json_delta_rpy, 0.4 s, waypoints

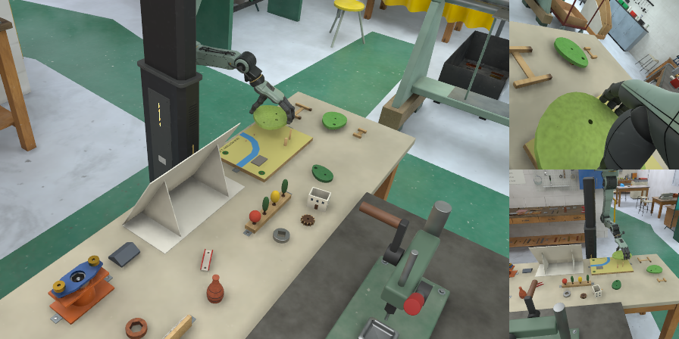R 185 -294 74, -3 -4 -100, 45 -89 2, 115, tips 19 -30 138, 28 142 138, 5 141 140, -16 137 138. Base. Camera -1216 -1277 1121, 63 47 -62, 64 -76 8

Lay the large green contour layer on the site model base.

{"arm": {"position": {"x": -13.5, "y": -46.5, "z": 16.2}, "rotation": {"roll": 0.1, "pitch": -1.7, "yaw": -9.9}, "thumb": {"thumb_x": 0.0, "thumb_y": 20.0, "thumb_z": 7.0}, "index": {"index_x": -1.0, "index_y": -16.0, "index_z": 6.0}, "middle": {"middle_x": 0.8, "middle_y": -8.8, "middle_z": 2.1}, "ring": {"ring_x": 0.2, "ring_y": -1.5, "ring_z": 0.6}}, "base": {"forward": 0.3, "left": 0.0, "turn_left": 0.0}}
